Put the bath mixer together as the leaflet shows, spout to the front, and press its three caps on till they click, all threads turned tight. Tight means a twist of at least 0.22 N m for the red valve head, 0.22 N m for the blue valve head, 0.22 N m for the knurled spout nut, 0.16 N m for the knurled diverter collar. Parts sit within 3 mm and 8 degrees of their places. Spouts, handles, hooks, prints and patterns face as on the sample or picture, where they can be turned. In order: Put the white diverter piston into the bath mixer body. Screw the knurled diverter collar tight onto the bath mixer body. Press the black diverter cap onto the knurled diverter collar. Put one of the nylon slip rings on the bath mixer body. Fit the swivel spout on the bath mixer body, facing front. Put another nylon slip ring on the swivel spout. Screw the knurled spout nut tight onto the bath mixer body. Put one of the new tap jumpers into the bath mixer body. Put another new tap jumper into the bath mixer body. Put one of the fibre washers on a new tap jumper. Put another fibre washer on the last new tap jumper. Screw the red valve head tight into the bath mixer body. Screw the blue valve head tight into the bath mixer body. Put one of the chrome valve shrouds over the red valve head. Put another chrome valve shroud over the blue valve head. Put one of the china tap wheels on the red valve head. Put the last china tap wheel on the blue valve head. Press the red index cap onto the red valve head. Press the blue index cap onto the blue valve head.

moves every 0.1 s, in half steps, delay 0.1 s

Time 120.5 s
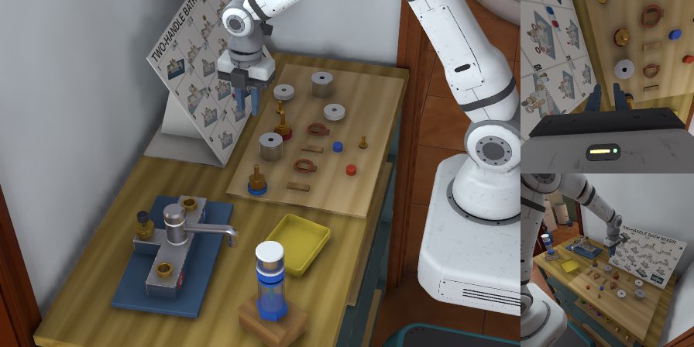C540 R486775626500600500593500463022e555664592

R549520609500478500500
R549528607502478501500
R544542599503480499500
R539554590503480499500
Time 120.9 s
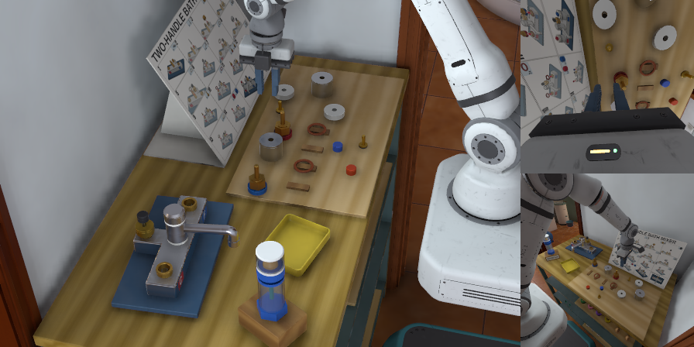C540 R496780649500600499597500477022e557667602

R530554567501484498500
R518546542500488500500
R508526518
hold
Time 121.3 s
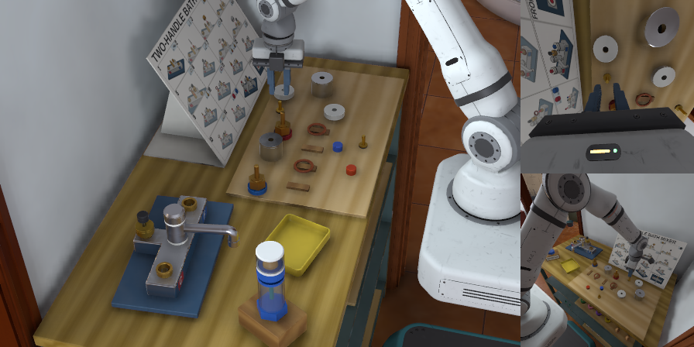C540 R502790661500600499599500488022e556672613

hold
R500498500
R500502500
R500520500
R499538497
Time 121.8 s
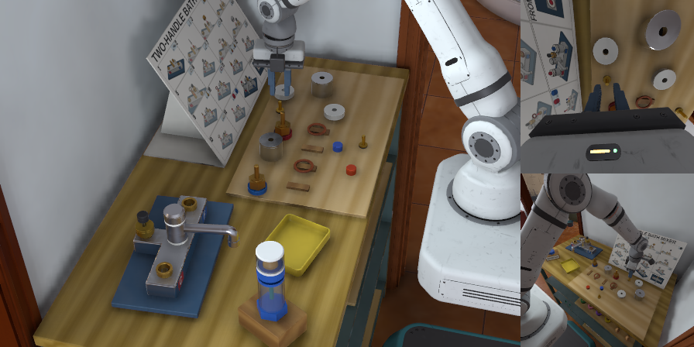C540 R502791661500600500599500487022e555673613

R499544497
R498536499
R500522500
hold
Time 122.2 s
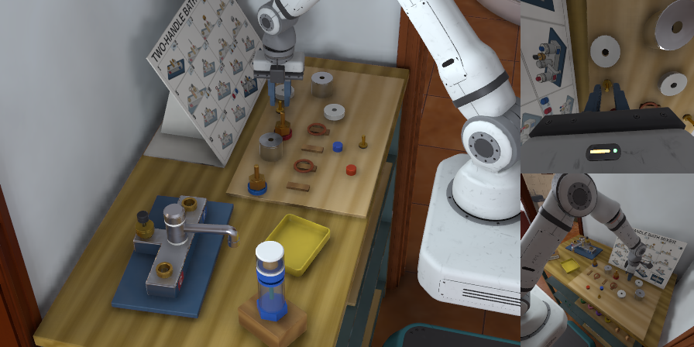C540 R502798661500600500599500487022e552676616

hold
hold
hold
R500500500500500500478
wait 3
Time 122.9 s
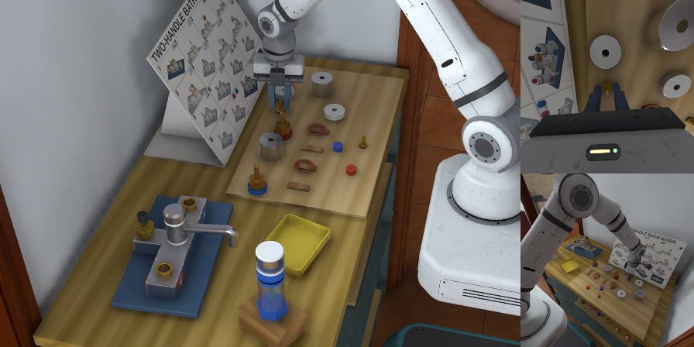C540 R502800661500600500599500487021e552677616

hold
hold
R500494500
R501472498500496500500
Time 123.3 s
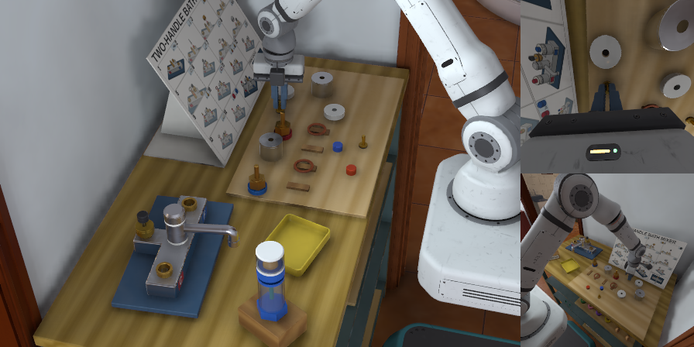C540 R501800661500600500599500487007e552677616

R498444492500494500500
R488420468500490500500
R475412441500486500500
R464428412500482500500
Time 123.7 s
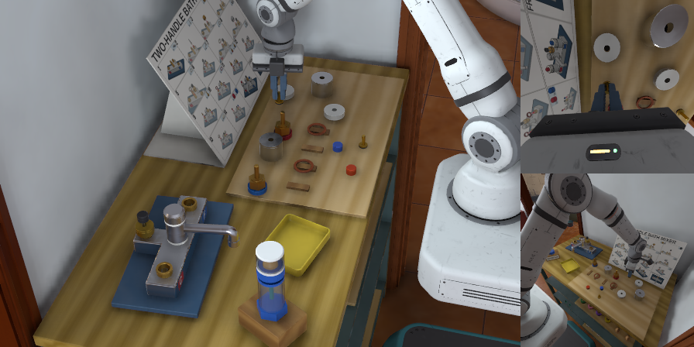C540 R501790659500600500600500491007e555672612

R459452395500482500500
R455470386500482500500
R453476383498482499500
R453478383498484499500
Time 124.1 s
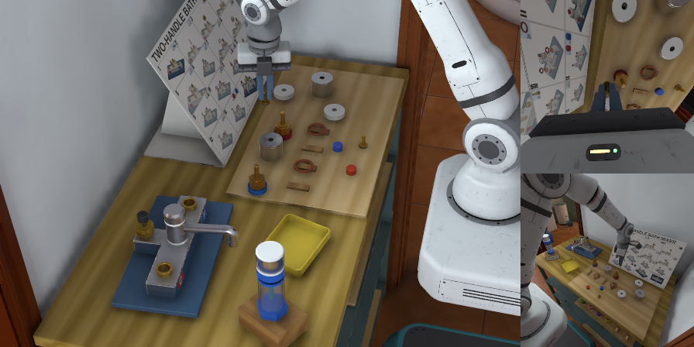C540 R492778639500600501600500504007e557665599

R452476384500484500500
R453476383499482502500
R453478383497482501500
R453478383498482499500
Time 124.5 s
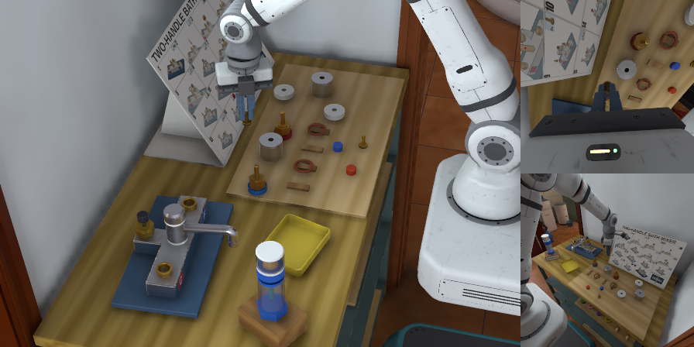C540 R483774614500600501599500516007e555663587

R452478384500482500500
R453476383499484502500
R452476384499484502500
R454478385498482499500
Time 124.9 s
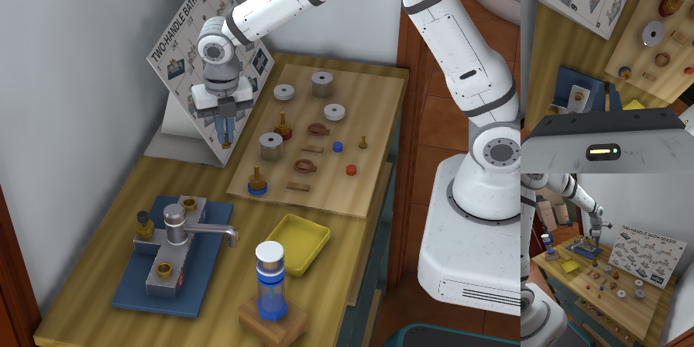C540 R473769590500600501596500529007e553663578

R453478383498482499500
R453478383499482502500
R454478384499482502500
R454480384500484500500
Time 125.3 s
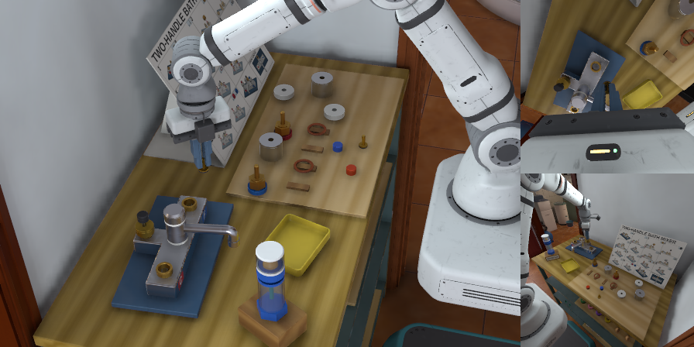C540 R463764566500600500591500540007e548666568

R452488384498484499500
R453510387497482501500
R456538394499482502500
R465568410500482500500
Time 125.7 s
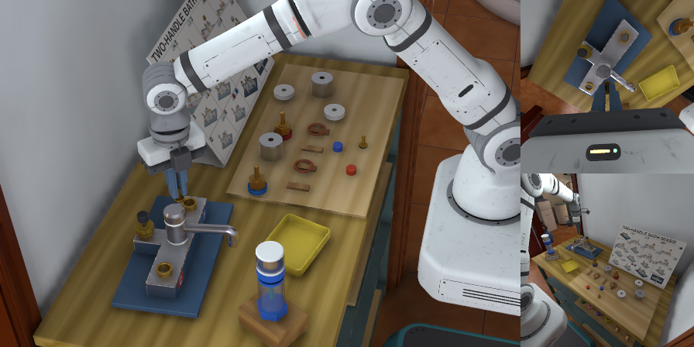C540 R454762542501600500586500551007e540673558

R472588430500484500500
R483584456499488502500
R490564476499490502500
R496534491
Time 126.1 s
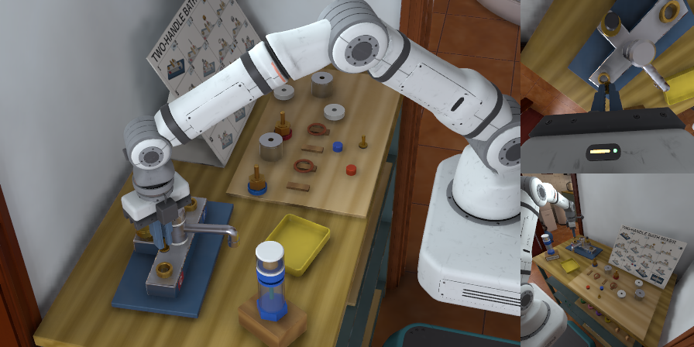C540 R448778527501600500580499561007e530683550

hold
hold
hold
hold
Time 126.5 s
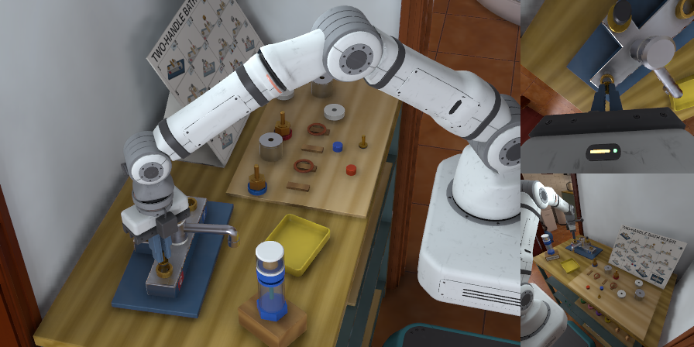C540 R447783526500600500578500563007e529686549

hold
R500516500
R500532500
R500536500
R500528500
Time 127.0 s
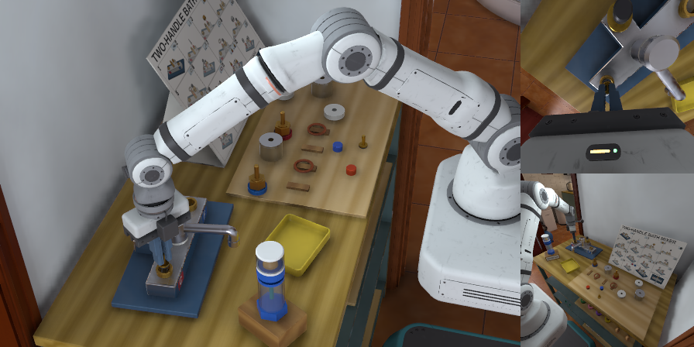C540 R447786526500600500578500562007e528687549

hold
hold
hold
R502502501500500500513
hold
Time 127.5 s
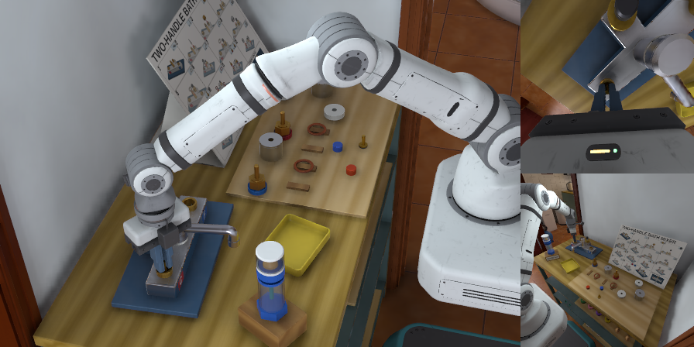C540 R447789526500600500578500562007e527688548

hold
R500500500
hold
hold
R500484500
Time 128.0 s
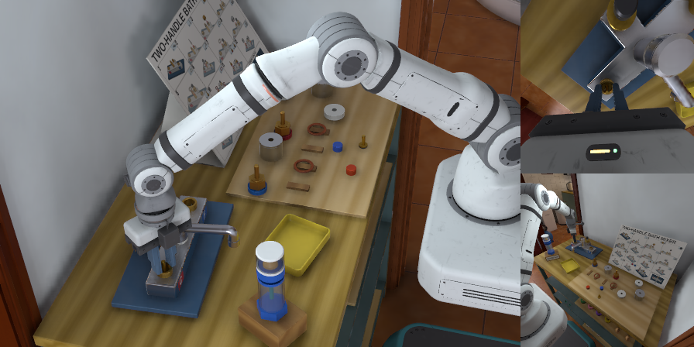C540 R447790526500600500578500562020e527688548

R500460500
R504430505500500500503
R512404511
R529402530
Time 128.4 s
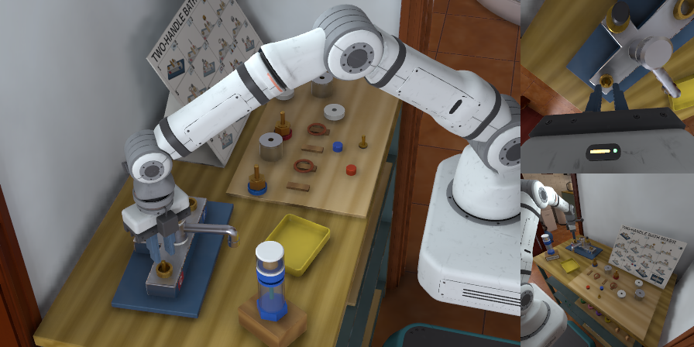C540 R448780527500600500578500563020e529685549

R553422552
R572460572500498500500
R581492581
R583514585
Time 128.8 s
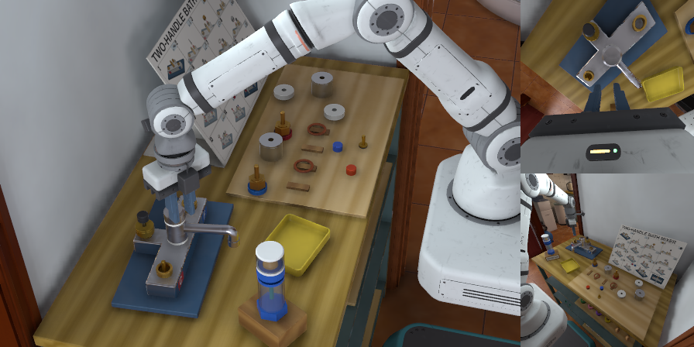C540 R459767538500600500578500563023e541672555

R583522585
R584524583
R584522583
R583522585
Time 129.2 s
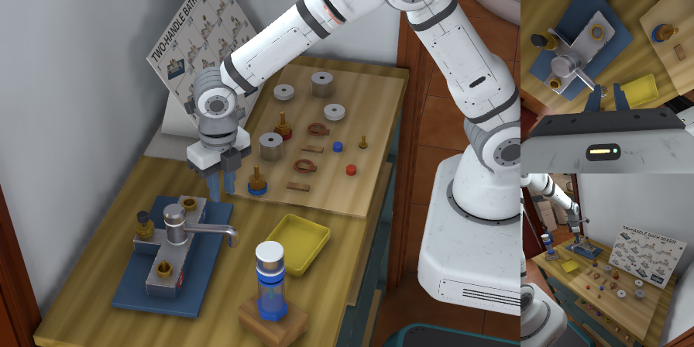C540 R476771555500600500577501563023e553663563

R585522586501498498500
R586522584
R584522583
R583522585
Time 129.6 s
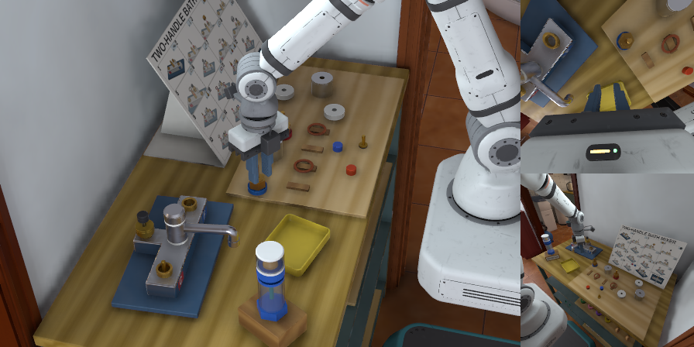C540 R494776573500600500577500564023e564657570

R583524585
R583522585
R583522585
R585522586
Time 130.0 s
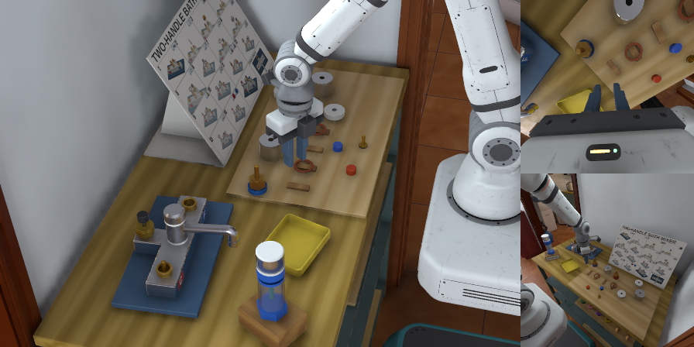C540 R511781590500600500577501564023e572654576

R585522586501498498500
R583522585
R583524587
R583522587
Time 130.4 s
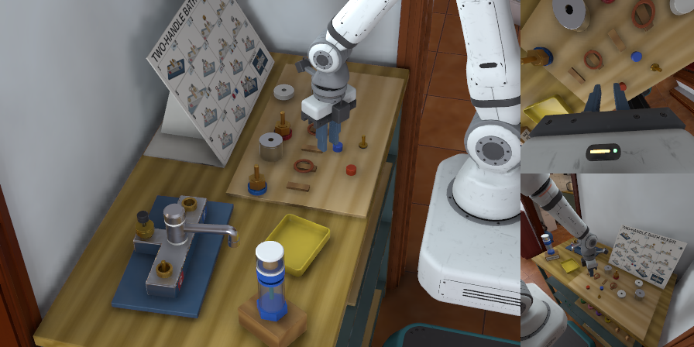C540 R528785608500600499576501564023e579653581

R583522585
R573520575
R555516558
R533508536503498499500
